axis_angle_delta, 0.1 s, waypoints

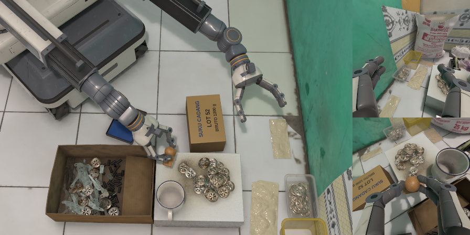R 702 -57 223, 61 25 -75, 30 -95 -6, 21, tips 0 -19 145, 12 19 146, -12 19 146. L 832 214 317, 91 -35 -20, -38 -92 -9, 112, tips 0 65 146, 12 -64 147, -12 -64 147. Camera 1048 -353 1388, -32 30 -90, 69 72 0

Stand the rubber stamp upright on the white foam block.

right position: 0.2 -1.4 -1.0; rotation: -0.82 -0.03 -0.57 0.5; gripper: 0.6; thumb: 0.0 2.1 -0.9; index: 0.0 -1.7 -0.6; middle: 0.0 -1.7 -0.6
left position: 0.0 0.0 0.0; rotation: 0.06 -0.34 -0.94 0.4; gripper: 11.3; thumb: 0.0 0.0 0.0; index: 0.0 0.0 0.0; middle: 0.0 0.0 0.0
